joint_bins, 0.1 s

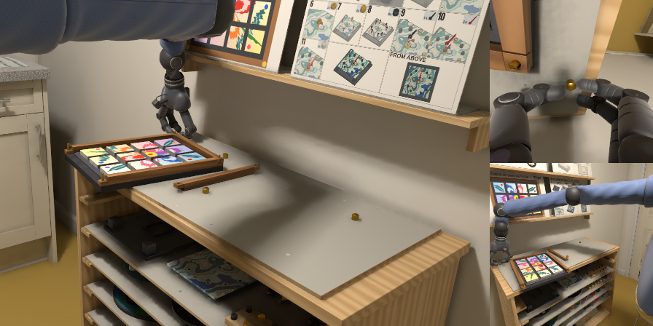R joints 90 3 -103 59 -66 -3 70, 996 129 15, 26 10 -96, 20 97 16, 18, tips 0 -21 158, 15 20 160, -15 20 160. Torso joints 641. Base. Camera -245 -902 493, 80 50 -33, 55 -83 7

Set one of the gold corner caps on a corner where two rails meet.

128 128 128 128 128 128 128 18 128 128 128 128 128 128 128 128 128 128 128 128 128
